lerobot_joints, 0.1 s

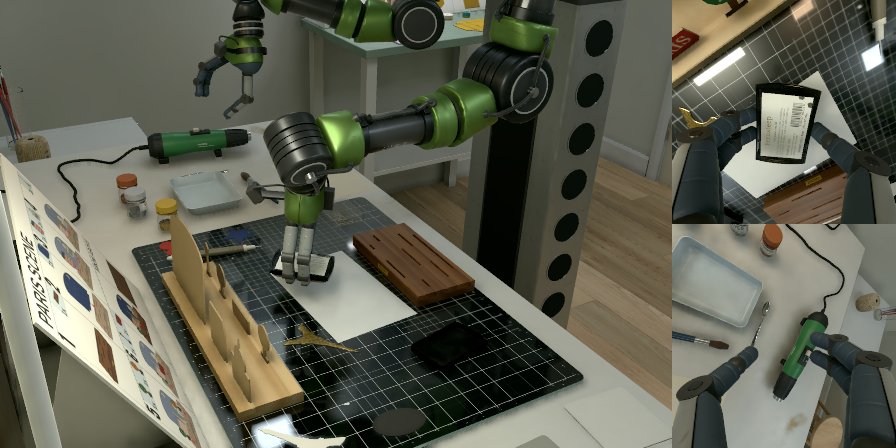R joints 26 -12 120 22 -110 33, 423 -344 157, 48 -22 -85, 42 -79 44, 57, tips 0 -38 145, 12 36 146, -12 36 146. L joints 1 6 83 38 -112 58, 468 158 57, 3 -7 -100, -59 -81 4, 55, tips 0 36 145, 12 -36 146, -12 -36 146. Torso joints 702. Base. Camera 861 1024 634, -41 -78 -47, -89 46 0
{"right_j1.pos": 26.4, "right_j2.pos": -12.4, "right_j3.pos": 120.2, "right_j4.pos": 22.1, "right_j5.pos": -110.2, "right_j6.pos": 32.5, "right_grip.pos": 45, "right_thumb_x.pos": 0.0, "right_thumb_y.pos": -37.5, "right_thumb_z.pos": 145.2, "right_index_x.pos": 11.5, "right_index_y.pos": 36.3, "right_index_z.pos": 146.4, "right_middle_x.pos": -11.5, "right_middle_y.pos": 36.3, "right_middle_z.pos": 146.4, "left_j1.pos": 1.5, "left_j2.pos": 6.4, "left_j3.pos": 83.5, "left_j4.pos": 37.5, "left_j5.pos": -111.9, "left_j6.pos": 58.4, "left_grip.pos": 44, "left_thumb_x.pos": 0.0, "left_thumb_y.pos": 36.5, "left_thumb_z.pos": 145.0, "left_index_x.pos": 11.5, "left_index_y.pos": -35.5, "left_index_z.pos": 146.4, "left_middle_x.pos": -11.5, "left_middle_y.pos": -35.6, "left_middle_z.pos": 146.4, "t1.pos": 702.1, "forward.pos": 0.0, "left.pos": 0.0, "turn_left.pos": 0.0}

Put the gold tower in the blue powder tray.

{"right_j1.pos": 26.5, "right_j2.pos": -12.5, "right_j3.pos": 120.3, "right_j4.pos": 22.1, "right_j5.pos": -110.2, "right_j6.pos": 32.5, "right_grip.pos": 45, "right_thumb_x.pos": 0.0, "right_thumb_y.pos": -38.5, "right_thumb_z.pos": 145.0, "right_index_x.pos": 11.5, "right_index_y.pos": 36.7, "right_index_z.pos": 146.4, "right_middle_x.pos": -11.5, "right_middle_y.pos": 36.7, "right_middle_z.pos": 146.4, "left_j1.pos": 0.7, "left_j2.pos": 5.5, "left_j3.pos": 84.0, "left_j4.pos": 43.0, "left_j5.pos": -104.6, "left_j6.pos": 75.1, "left_grip.pos": 32, "left_thumb_x.pos": 0.0, "left_thumb_y.pos": 20.3, "left_thumb_z.pos": 142.0, "left_index_x.pos": 11.5, "left_index_y.pos": -21.7, "left_index_z.pos": 143.7, "left_middle_x.pos": -11.5, "left_middle_y.pos": -21.8, "left_middle_z.pos": 143.7, "t1.pos": 702.1, "forward.pos": 0.1, "left.pos": 0.0, "turn_left.pos": 0.0}
